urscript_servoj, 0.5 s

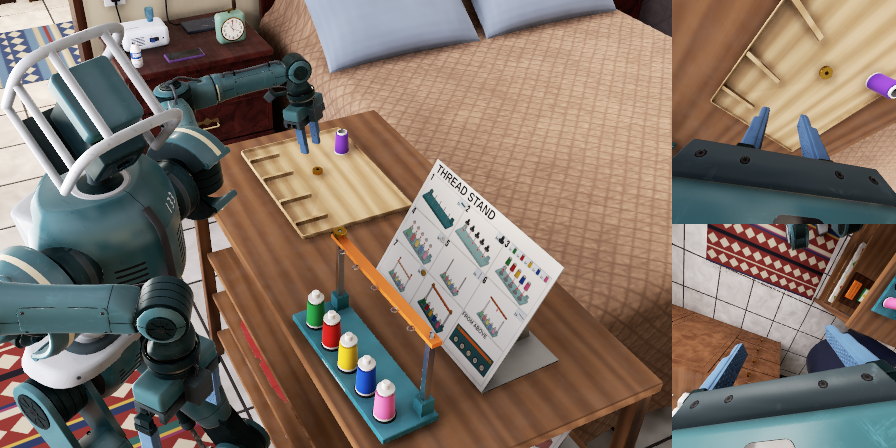R joints -21 137 34 99 -47 87 -149, 414 -291 367, 0 0 -100, 0 100 0, 110. L joints 94 140 -89 89 90 -87 -55, 25 699 160, 13 5 -99, 7 100 6, 40. Torso joints 367. Base. Camera 924 -804 1220, -39 70 -60, 88 48 0
servoj([-0.3653, 2.3926, 0.5968, 1.7259, -0.8145, 1.5266, -2.6033]) # right
rq_move(0) # right
servoj([1.6447, 2.4463, -1.5460, 1.5606, 1.5791, -1.5185, -0.9620]) # left
rq_move(162) # left
set_torso([0.367])
set_base([0.000, 0.000, 0.0000])

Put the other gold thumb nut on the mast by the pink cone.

servoj([1.7106, 2.2655, -1.6111, 1.0348, 1.5763, -1.4715, -0.8585]) # left
set_base([0.000, 0.000, -0.0001])
